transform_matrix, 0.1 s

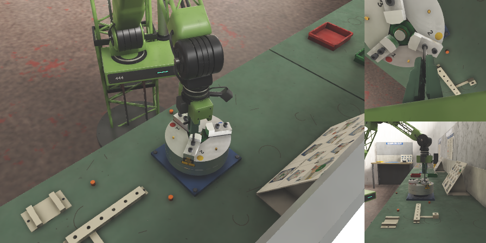R 831 90 188, 1 0 -100, 99 12 1, 5. Base. Camera 1393 -102 838, -67 19 -72, 25 97 2
matrix: -0.119 0.993 0.007 0.831 0.993 0.119 -0.004 0.090 -0.005 0.007 -1.000 0.188; gripper: 0.005
base: 0.000 0.000 0.000

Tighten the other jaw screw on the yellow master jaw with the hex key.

matrix: 0.232 0.973 0.001 0.830 0.973 -0.232 0.000 0.090 0.000 0.001 -1.000 0.188; gripper: 0.000
